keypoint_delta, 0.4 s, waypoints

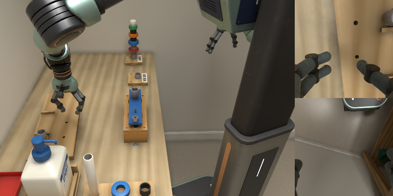R 367 563 1191, 0 100 0, -93 0 -38, 126, tips 0 -75 146, 12 74 147, -12 74 147. L -286 640 801, 1 100 0, -100 1 2, 39, tips 0 29 145, 12 -28 147, -12 -27 147. Base. Camera 751, 1 59 81, 100 -1 0

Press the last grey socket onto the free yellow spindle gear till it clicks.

R500500500i500500500m500500500 L403525425491499502500501498t500499500i500500500m500500500 B500500500
